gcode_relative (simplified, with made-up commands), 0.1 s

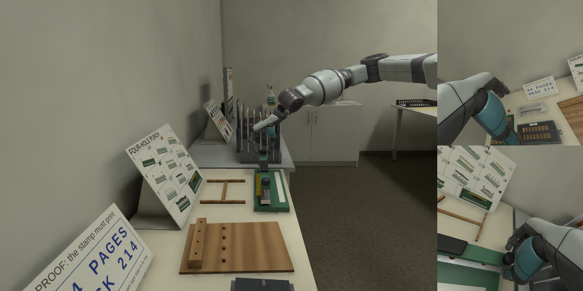R 585 -643 122, -1 -2 -100, 88 -47 0, 36, tips 21 29 153, 34 86 154, 9 87 154. L 724 149 589, 0 0 -100, -99 -12 0, 119, tips 22 14 152, 30 -130 154, 6 -130 154. Camera 868 541 479, -7 -96 -26, -100 8 -4

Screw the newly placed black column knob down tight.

T1 G91 G1 X-0.6 Y0.2 Z-0.3 A0.2 B0.2 C6.6 S36.5
